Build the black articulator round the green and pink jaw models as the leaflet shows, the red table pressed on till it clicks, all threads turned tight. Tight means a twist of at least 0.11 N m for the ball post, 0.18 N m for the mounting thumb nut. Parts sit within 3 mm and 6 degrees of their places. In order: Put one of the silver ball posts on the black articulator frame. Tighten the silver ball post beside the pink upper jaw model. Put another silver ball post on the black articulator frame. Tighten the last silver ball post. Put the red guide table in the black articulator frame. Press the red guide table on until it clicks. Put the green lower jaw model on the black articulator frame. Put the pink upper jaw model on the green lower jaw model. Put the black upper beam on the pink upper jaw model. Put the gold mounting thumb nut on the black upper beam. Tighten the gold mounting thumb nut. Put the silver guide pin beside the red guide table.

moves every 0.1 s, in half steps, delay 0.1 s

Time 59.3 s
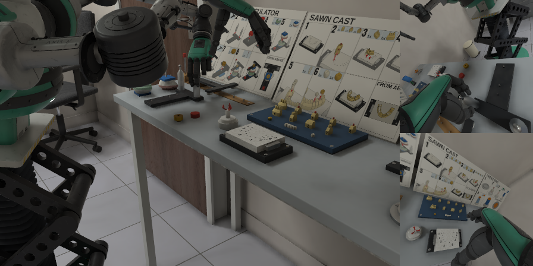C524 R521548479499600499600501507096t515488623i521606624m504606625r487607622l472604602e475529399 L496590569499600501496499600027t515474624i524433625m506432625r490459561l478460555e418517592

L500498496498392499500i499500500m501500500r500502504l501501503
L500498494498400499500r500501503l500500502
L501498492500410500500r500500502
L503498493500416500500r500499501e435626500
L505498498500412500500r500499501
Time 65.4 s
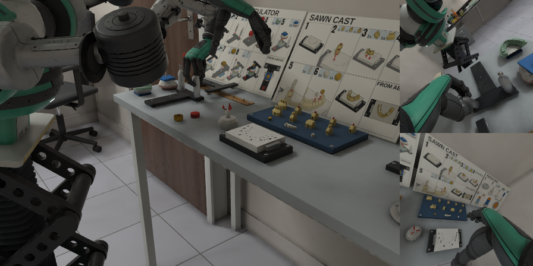C524 R521548479499600499600501507096t515488623i521606624m504606625r487607622l472604602e475529399 L496590568500600500587500550014t514468624i523440624m506438626r490457556l478458550e442515577

hold
L498500499500502500500t499491498i500501500m500505498
Lt500490497m500506498
hold
L499502497500498500500t500495499m500502499
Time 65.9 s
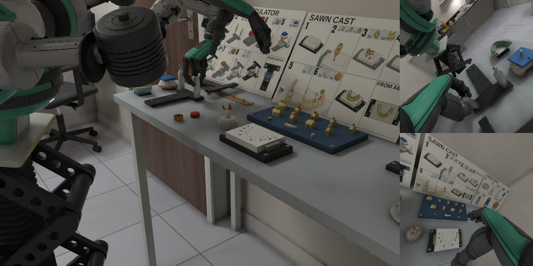C524 R521548479499600499600501507096t515488623i521606624m504606625r487607622l472604602e474529399 L496590568500600500590500544015t514469624i524440625m506438626r490457556l478458550e443515576

L498502495500492500500t500501500i500500499m500499500
L498502495500480500500i500499500
L499500497500462500500t500501500i500498500m500498500
L501498498500434500500t500501499i500497500m500497500
Re500502500 L501498498500406500500t500503500i500496500m500495500e451498536
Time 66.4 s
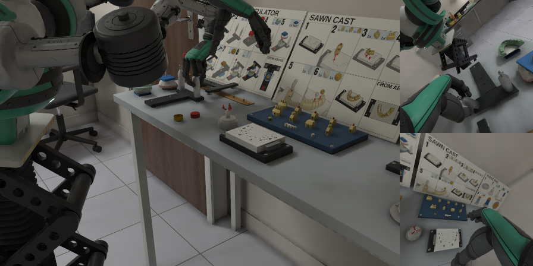C524 R521548479499600499600501507096t515488623i521606624m504606625r487607622l472604602e474529399 L497590568500600500575500566020t514472625i524438624m506436626r490457556l478458550e440516579

L500498500500390500500t501504500i500496501r500502503l500502504
L500498500500384500500t501502500i500496501r500502506l500501503
L500496500500382500500r500501504l501502506
L499496497500382500500r500501502l500501502
L499498497498386499500r500500502l501502503
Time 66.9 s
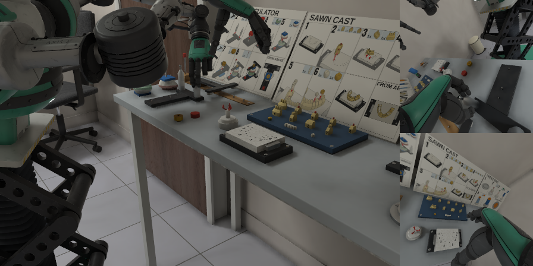C524 R521548479499600499600501507096t515488623i521606624m504606625r487607622l472604602e475529399 L496590568499600502485498599027t515474624i524433625m506432626r490459561l479460556e418517592

L500498496498392499500l501501503e391544529
L502498496498402499500r500500502
L504496491499412497500r500500502l500500502
L504498491501418498500r500500502e437630500
L504498495502414501500r500500502l500500501
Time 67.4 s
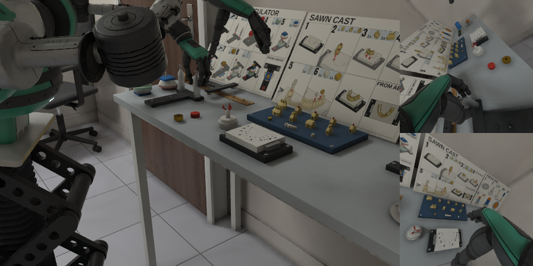C524 R521548479499600499600501507096t515488623i521606624m504606625r487607622l472604602e474529399 L496590567500600500416500555027t515474624i524433625m506432626r490459564l479461559e395538596

L500498504501406503500
L501496503502400501500r500501501
L499498502502402501500
L500500500502404501500
L500502500501406503500
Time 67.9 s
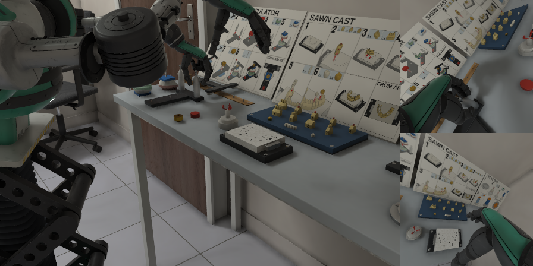C524 R521548479499600499600501507096t515488623i521606624m504606625r487607622l472604602e475529399 L497590568500600499403499475027t515475624i524433625m506432626r490460566l479461559e394539596

L498500504501408503500e586338490
L497500503501406503500
L499500502501396503500
L501498503501388503500
L501500503501384503500
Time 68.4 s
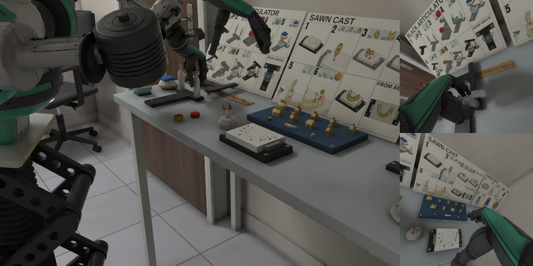C524 R521548479499600499600501507096t515488623i521606624m504606625r487607622l472604602e475529399 L497590568500600500457500410027t515474624i524433625m506432626r490460566l479461559e419507588

L499498502501382503500
L500498500501382503500
L500498500501386503500
L500498500501402503500e554518468
L500498500499424502500
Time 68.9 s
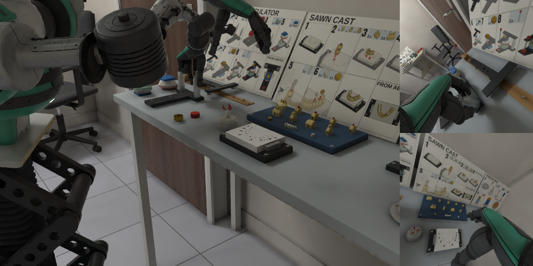C524 R521548479499600499600501507096t515488623i521606624m504606625r487607622l472604602e475529399 L497590568500600501550501413027t515475624i524433625m506432626r490460566l479461559e440506576

L497498501499458502500
L497500501500484500500
hold
hold
L500498500t500497500i500503500m500504500
L502498501498502499500t500495500i500505500m500506500
